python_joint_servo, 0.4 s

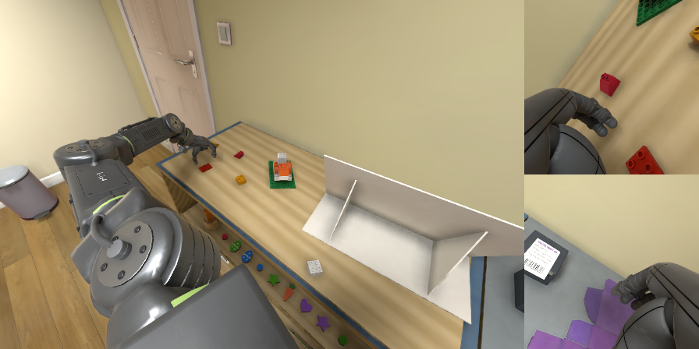R joints -11 123 19 108 103 -53 32, 503 -348 337, 0 0 -100, 100 0 0, 81, tips 13 -10 103, 18 89 104, 3 90 105, -11 90 102, -24 88 86. L joints 112 108 -122 63 116 -47 -55, 290 736 67, 0 9 -100, -100 -7 0, 64, tips 13 -1 104, 20 -77 106, 5 -77 106, -8 -34 56, -18 -33 49. Torso joints 674. Base. Head 55 42. Camera 99 70 571, 43 61 -67, 82 -58 0
right.servo_j([-0.190, 2.140, 0.334, 1.879, 1.806, -0.922, 0.560])
right.gripper.move(0.081)
right.move_thumb(0.013, -0.010, 0.103)
right.move_index(0.018, 0.089, 0.104)
right.move_middle(0.003, 0.090, 0.105)
right.move_ring(-0.011, 0.090, 0.102)
right.move_little(-0.024, 0.088, 0.086)
left.servo_j([1.948, 1.893, -2.133, 1.098, 2.028, -0.821, -0.958])
left.gripper.move(0.064)
left.move_thumb(0.013, -0.001, 0.104)
left.move_index(0.020, -0.077, 0.106)
left.move_middle(0.005, -0.077, 0.106)
left.move_ring(-0.008, -0.034, 0.056)
left.move_little(-0.018, -0.033, 0.049)
torso.move(0.674)
base.move(0.000, 0.000, 0.000)
head.move(0.957, 0.733)

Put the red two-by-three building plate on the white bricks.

left.servo_j([1.971, 1.886, -2.194, 1.056, 2.059, -0.786, -0.990])
left.move_middle(0.005, -0.078, 0.106)
